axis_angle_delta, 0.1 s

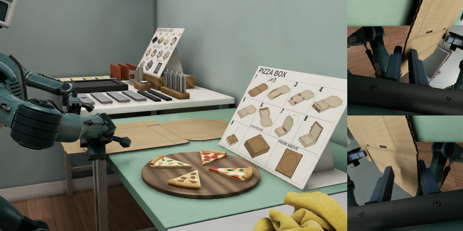R 340 -119 810, 0 82 -57, -11 -57 -81, 39. L 340 165 811, 0 -82 -57, 11 -57 81, 13. Base. Camera 117 -1331 1198, 38 90 -22, 92 -39 0

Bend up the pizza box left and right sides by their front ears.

right position: -0.3 0.3 0.2; rotation: -0.21 -0.79 0.57 5.2; gripper: 0.3
left position: -0.4 -0.3 0.1; rotation: 0.29 -0.77 -0.56 5.3; gripper: 0.6
base: 0.0 0.0 0.0
